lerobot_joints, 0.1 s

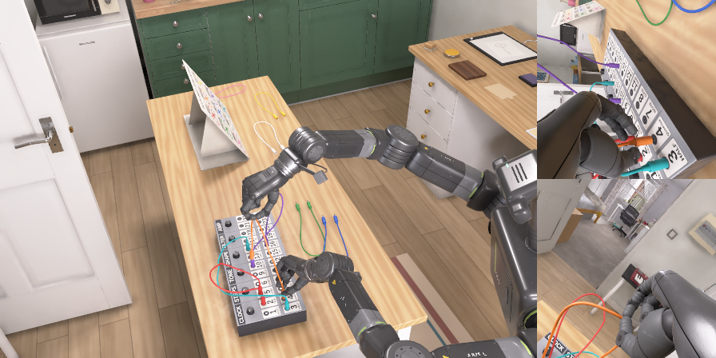R joints 123 18 -85 54 96 -56 5, 714 -47 341, 28 19 -94, 78 52 34, 0, tips 18 40 107, 19 52 109, 6 45 63, -10 43 56, -22 42 51. L joints 105 17 -94 84 60 -48 -3, 652 -35 98, 57 19 -80, -32 95 0, 14, tips 15 -32 124, 24 -61 126, 6 -62 125, -10 -40 66, -22 -39 59. Torso joints 175. Base. Camera 535 861 1213, 11 -77 -63, -99 -9 -6
{"right_j1.pos": 122.7, "right_j2.pos": 18.5, "right_j3.pos": -84.7, "right_j4.pos": 53.8, "right_j5.pos": 95.9, "right_j6.pos": -55.9, "right_j7.pos": 5.2, "right_grip.pos": 0, "right_thumb_x.pos": 17.9, "right_thumb_y.pos": 40.1, "right_thumb_z.pos": 107.1, "right_index_x.pos": 18.9, "right_index_y.pos": 52.3, "right_index_z.pos": 108.8, "right_middle_x.pos": 6.1, "right_middle_y.pos": 45.1, "right_middle_z.pos": 62.7, "right_ring_x.pos": -10.4, "right_ring_y.pos": 43.1, "right_ring_z.pos": 55.7, "right_little_x.pos": -22.0, "right_little_y.pos": 42.0, "right_little_z.pos": 50.8, "left_j1.pos": 104.7, "left_j2.pos": 17.2, "left_j3.pos": -93.9, "left_j4.pos": 84.3, "left_j5.pos": 59.5, "left_j6.pos": -48.4, "left_j7.pos": -3.2, "left_grip.pos": 15, "left_thumb_x.pos": 15.1, "left_thumb_y.pos": -32.2, "left_thumb_z.pos": 124.2, "left_index_x.pos": 24.0, "left_index_y.pos": -61.3, "left_index_z.pos": 125.7, "left_middle_x.pos": 6.3, "left_middle_y.pos": -61.7, "left_middle_z.pos": 125.1, "left_ring_x.pos": -9.9, "left_ring_y.pos": -40.4, "left_ring_z.pos": 66.0, "left_little_x.pos": -21.5, "left_little_y.pos": -39.3, "left_little_z.pos": 59.1, "t1.pos": 174.7, "forward.pos": 0.0, "left.pos": 0.0, "turn_left.pos": 0.0}

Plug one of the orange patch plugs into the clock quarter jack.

{"right_j1.pos": 122.7, "right_j2.pos": 18.5, "right_j3.pos": -84.7, "right_j4.pos": 53.8, "right_j5.pos": 95.9, "right_j6.pos": -55.9, "right_j7.pos": 5.2, "right_grip.pos": 0, "right_thumb_x.pos": 21.3, "right_thumb_y.pos": 61.9, "right_thumb_z.pos": 90.9, "right_index_x.pos": 24.1, "right_index_y.pos": 32.8, "right_index_z.pos": 92.3, "right_middle_x.pos": 6.1, "right_middle_y.pos": 44.4, "right_middle_z.pos": 63.4, "right_ring_x.pos": -10.7, "right_ring_y.pos": 43.4, "right_ring_z.pos": 55.6, "right_little_x.pos": -21.6, "right_little_y.pos": 41.9, "right_little_z.pos": 50.8, "left_j1.pos": 104.7, "left_j2.pos": 17.2, "left_j3.pos": -93.9, "left_j4.pos": 84.2, "left_j5.pos": 59.6, "left_j6.pos": -48.4, "left_j7.pos": -3.2, "left_grip.pos": 15, "left_thumb_x.pos": 15.1, "left_thumb_y.pos": -32.3, "left_thumb_z.pos": 124.2, "left_index_x.pos": 24.1, "left_index_y.pos": -61.4, "left_index_z.pos": 124.9, "left_middle_x.pos": 6.3, "left_middle_y.pos": -61.7, "left_middle_z.pos": 125.1, "left_ring_x.pos": -9.9, "left_ring_y.pos": -40.4, "left_ring_z.pos": 66.2, "left_little_x.pos": -21.3, "left_little_y.pos": -39.3, "left_little_z.pos": 59.2, "t1.pos": 174.7, "forward.pos": 0.0, "left.pos": 0.1, "turn_left.pos": 0.0}
